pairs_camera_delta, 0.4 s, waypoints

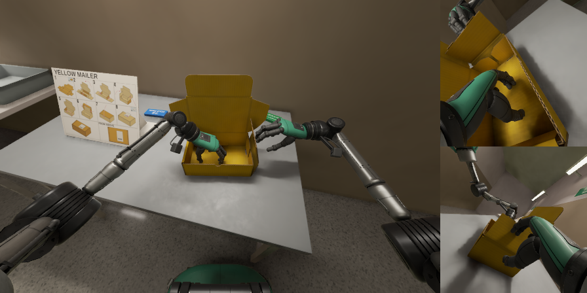R 160 -10 528, -72 46 52, -69 -50 -52, 59, tips 15 10 124, 24 83 125, 6 84 125, -10 40 66, -22 39 60. L -39 57 599, -1 68 74, -100 0 0, 62, tips 15 -9 124, 24 -87 125, 7 -84 124, -9 -40 67, -21 -39 59. Base. Head 0 38. Camera 1271, 0 -69 -73

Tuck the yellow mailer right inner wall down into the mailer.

R: position x=+0 y=+0 z=+5 rotation rx=-0.1 ry=+0.2 rz=-0.2 grip=+1 thumb thumb_x=+0 thumb_y=+0 thumb_z=+0 index index_x=+0 index_y=+2 index_z=+1 middle middle_x=+0 middle_y=+0 middle_z=+0 ring ring_x=+0 ring_y=+0 ring_z=+1 little little_x=+0 little_y=+0 little_z=+0 | L: position x=-2 y=+8 z=+8 rotation rx=-0.4 ry=+0.7 rz=-0.1 grip=+1 thumb thumb_x=+0 thumb_y=+0 thumb_z=+0 index index_x=-1 index_y=-1 index_z=+1 middle middle_x=+0 middle_y=-4 middle_z=+2 ring ring_x=+0 ring_y=+0 ring_z=+0 little little_x=+0 little_y=+0 little_z=-1 | base forward=+0 left=+0 turn_left=+0.0
